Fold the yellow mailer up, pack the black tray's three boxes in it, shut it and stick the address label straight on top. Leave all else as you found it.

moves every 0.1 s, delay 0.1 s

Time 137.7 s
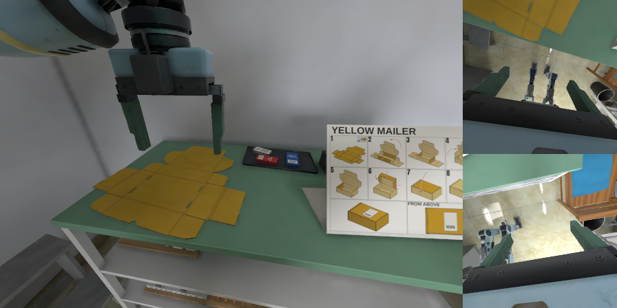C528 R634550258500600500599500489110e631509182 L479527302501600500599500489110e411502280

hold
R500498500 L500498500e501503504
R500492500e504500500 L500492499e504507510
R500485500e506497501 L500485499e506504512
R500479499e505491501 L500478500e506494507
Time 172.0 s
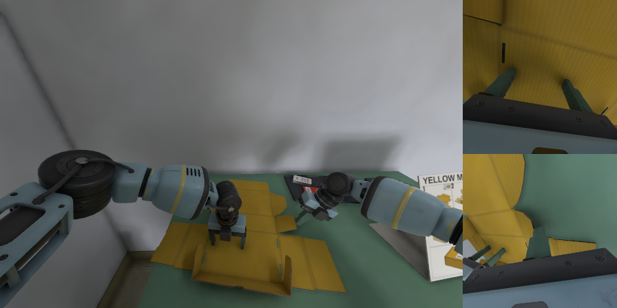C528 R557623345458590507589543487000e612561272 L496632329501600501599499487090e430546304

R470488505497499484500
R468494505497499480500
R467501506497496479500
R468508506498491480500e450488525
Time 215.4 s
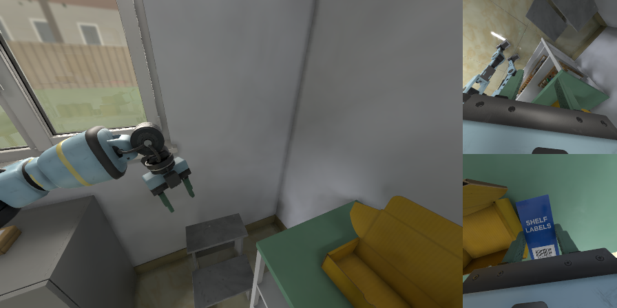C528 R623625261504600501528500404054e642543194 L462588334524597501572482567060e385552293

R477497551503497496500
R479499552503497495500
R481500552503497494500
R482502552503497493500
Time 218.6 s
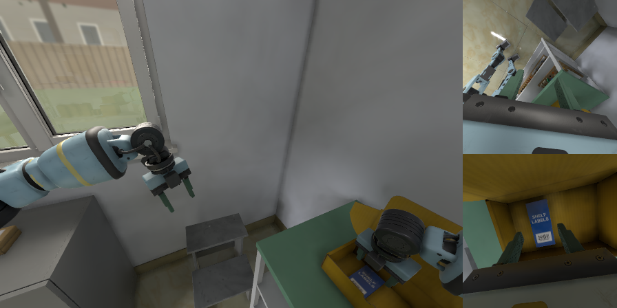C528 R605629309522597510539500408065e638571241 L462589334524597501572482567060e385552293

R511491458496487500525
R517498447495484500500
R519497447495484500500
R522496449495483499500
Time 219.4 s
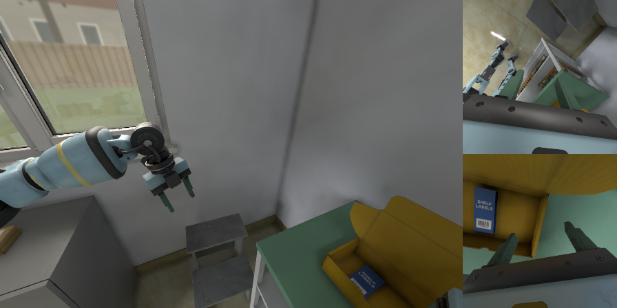C528 R623624268522597509577489437090e643546197 L462589335524597501572482567060e385552293

R538499461498483500500
R541504466499483501500
R545508472500484503500
R547512479501485505500e489489483
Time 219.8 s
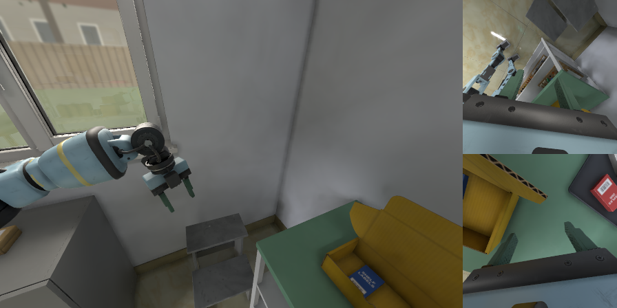C528 R641626254517598513590490459090e635533180 L462589335524597501572482567060e385552294

R548515484502485506500e496500492
R549517489503487507500e502508500
R549517492503489507500e507515506
R549516496502490505500e509521510
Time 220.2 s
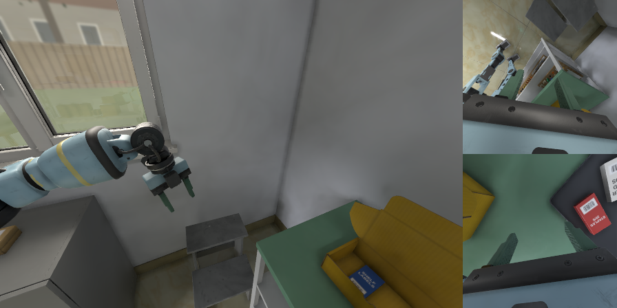C528 R662633248504598519597501476090e635536179 L462589335524597501572482567060e385552293

R551513498503491504500
R552511499503492502500
R553507500502494500500
R553505500501495499500
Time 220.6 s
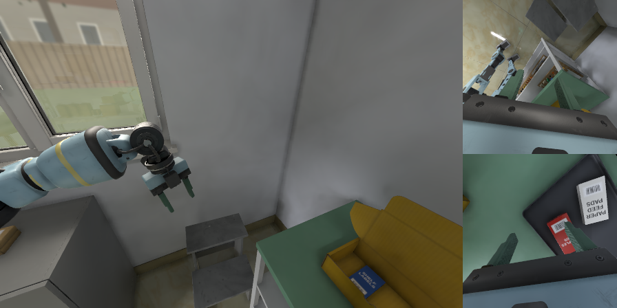C528 R685637248497597523599506488090e640546187 L462588334524597501572482567060e385552293

R552502501501496498500
R549500501501497496500
R544498501500498495500
R536497501500499496500
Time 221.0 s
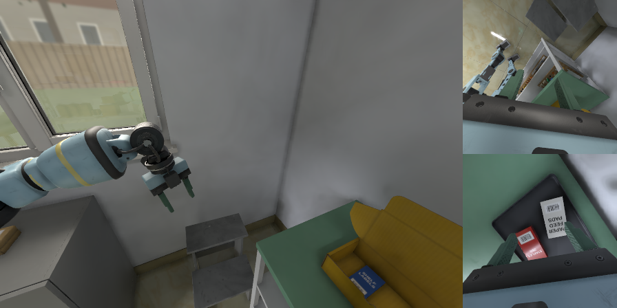C528 R706637248500597525600502492090e644554201 L462588334524597501572482567060e385552293

R520499501
R507500500
hold
hold
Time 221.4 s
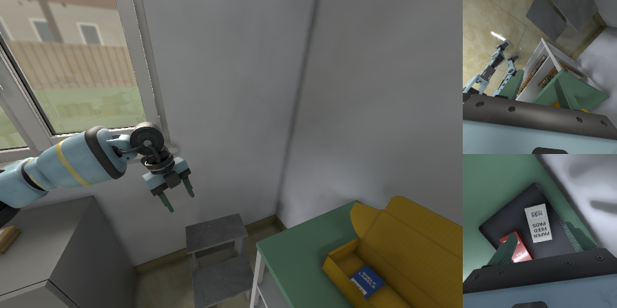C528 R711637248501597525600501493090e644556206 L462588334524597501572482567060e385552293

hold
R498513500500499499481
R496525500499499499476
R497527501
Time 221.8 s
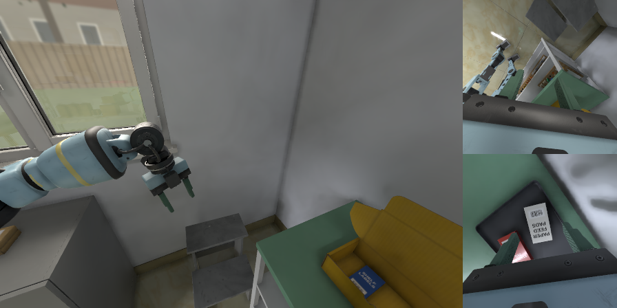C528 R710642248502597524600500493069e644557208 L462588334524597501572482567060e385552293

R499523501
R500520500
R500518500500500500473
R500512500
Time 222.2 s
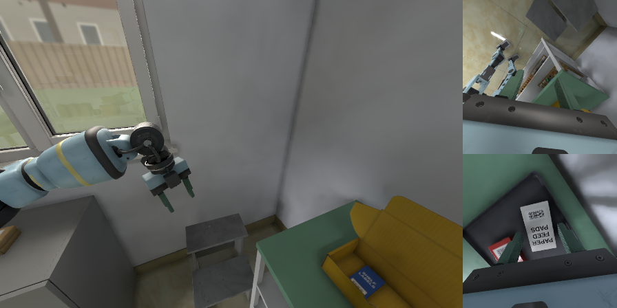C528 R710652249502597524600500493053e644562214 L462588334524597501572482567060e385552293

hold
hold
hold
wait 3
R500500500
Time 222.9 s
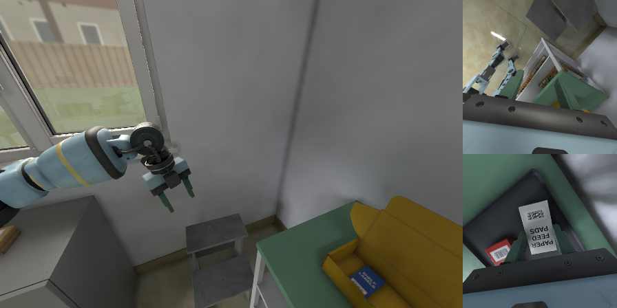C528 R710652248502597524600500493048e644563215 L462588334524597501572482567060e385552293

R500492499
R500481499
R500474499
R495473500500502502500
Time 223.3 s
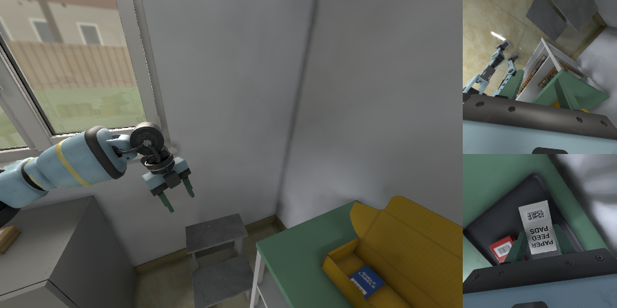C528 R710645248502597524600500493048e644559210 L462588334524597501572482567060e385552293

R477475500497511512500
R457475499494520522500
R448474495491524526500
R448472491489524527500
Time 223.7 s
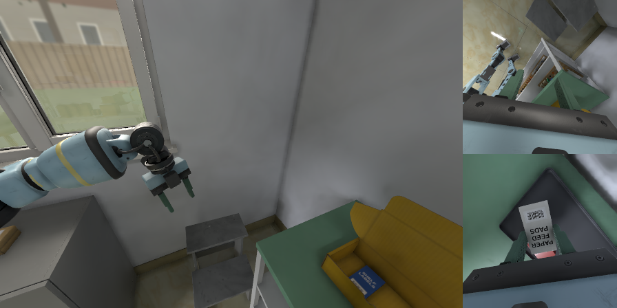C528 R695634247482597518592523468048e644553200 L462588334524597501572482567060e385552293

R450470486486523526500e496493482
R452469482484521524500e495493480
R453470479483519518500
R453473479482516512500
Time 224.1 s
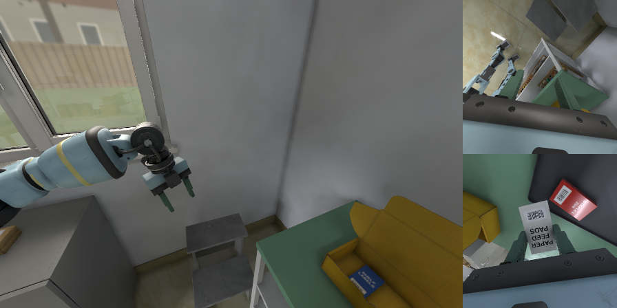C528 R675621240456590506566537435048e641548191 L462589335524597501572482567060e385552293

R452477486484514504500
R451481494486514498500
R451486504489513493500
R451490513491512490500e488485482
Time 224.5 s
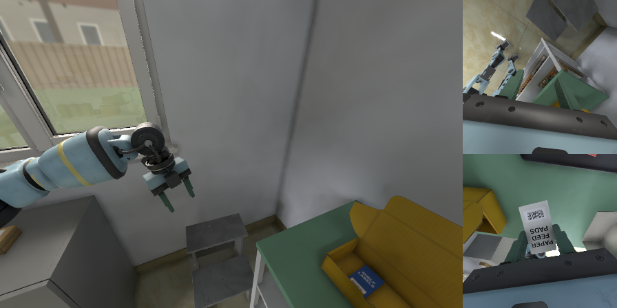C528 R654613237459591496552520417048e636540178 L462589335524597501572482567060e385552294

R453495520494511488500e492489490
R455498525496511487500e497492499
R457501530498510486500e503496508
R460504533499508486500e509502517
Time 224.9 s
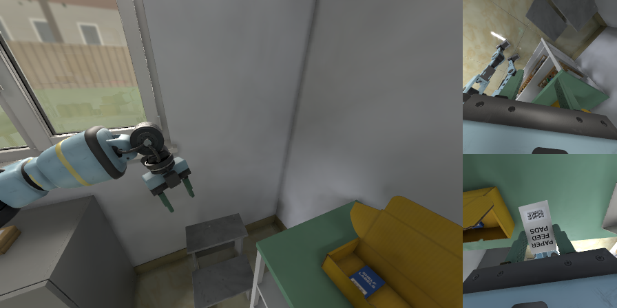C528 R635611247478597495540504409048e634536177 L462588334524597501572482567060e385552293

R463507537501507486500e514509527
R466509539502506487500
R470511541503504487500
R473514543503502487500
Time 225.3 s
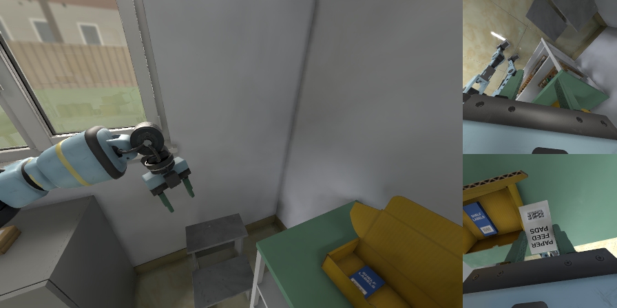C528 R620615263498600498533499406048e641542192 L462588334524597501572482567060e385552293

R477517545504500487500
R480519547505499487500
R484521547506497488500
R488521545506495489500
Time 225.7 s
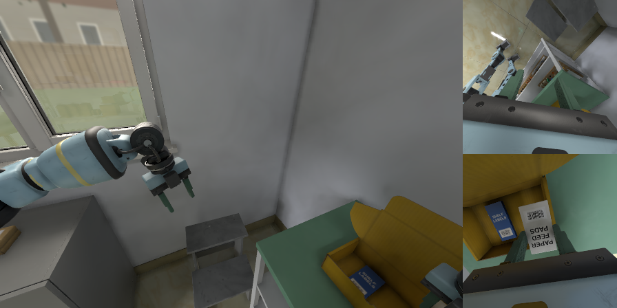C528 R611623283516599505534499406048e644558217 L462588334524597501572482567060e385552293

R493514528504496493500
hold
R501500499500500499500
hold
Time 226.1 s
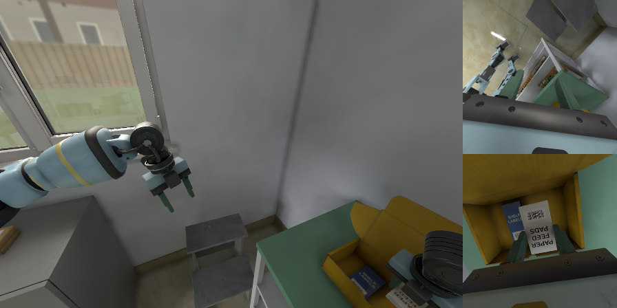C528 R609627290523597509537500407048e643564225 L462588334524597501572482567060e385552293

hold
R503522501
R505543501
R503551499e497513505
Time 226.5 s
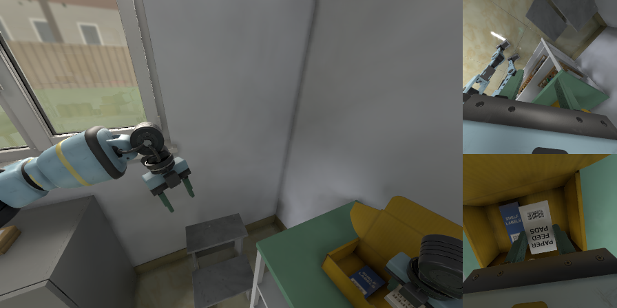C528 R610636291523597508537499407048e643567225 L462588334524597501572482567060e385552293

R501545499
R500535500
R500524499500500500511
R500512500
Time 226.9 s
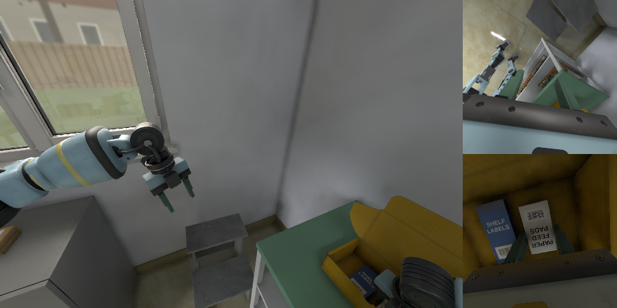C528 R610652291523597509537500407053e641572228 L462588334524597501572482567060e385552293

hold
hold
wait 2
R500497500
R499483500
